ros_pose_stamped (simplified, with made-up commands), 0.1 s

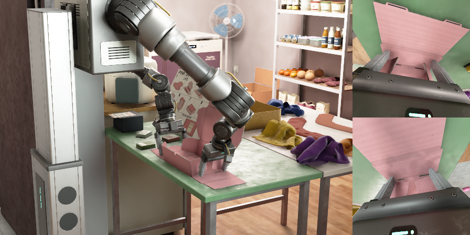R 436 -105 26, 2 42 -91, -100 1 -2, 89. L 442 203 18, 0 -41 -91, 100 -1 0, 110. Base. Camera -597 -1702 707, 47 85 -24, 88 -48 0
right_pose: {position: {x: 0.4363, y: -0.1046, z: 0.0261}, orientation: {x: -0.688, y: 0.692, z: 0.146, w: 0.161}}
right_gripper: {position: 0.0894}
left_pose: {position: {x: 0.4421, y: 0.2032, z: 0.0178}, orientation: {x: 0.696, y: 0.687, z: -0.148, w: 0.149}}
left_gripper: {position: 0.1097}
base: {forward: 0.0000, left: 0.0000, turn_left: 0.000}

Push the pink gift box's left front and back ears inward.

right_pose: {position: {x: 0.4363, y: -0.1265, z: 0.0237}, orientation: {x: -0.689, y: 0.693, z: 0.142, w: 0.155}}
left_pose: {position: {x: 0.4419, y: 0.2032, z: 0.0130}, orientation: {x: 0.696, y: 0.686, z: -0.142, w: 0.154}}
base: {forward: 0.0002, left: 0.0000, turn_left: 0.000}
